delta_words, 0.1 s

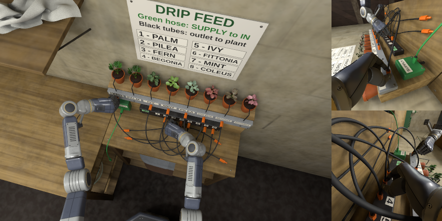R 45 1140 395, 8 58 81, -99 0 10, 0, tips 16 38 123, 16 59 125, 6 45 62, -10 43 56, -22 42 51. L -242 1030 473, 31 58 76, -93 1 37, 0, tips 16 -38 123, 16 -58 126, 7 -45 62, -10 -43 56, -22 -42 51. Base. Camera 1985, 1 93 38, 100 -1 0

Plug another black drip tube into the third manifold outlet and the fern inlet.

R right 1 away 2t505537479i509461477m500499501r500500500l500500500 L up 1 away 4 tipaway 0 open 1t503466481i509541474m500500500r500500500l500500500 B500500500
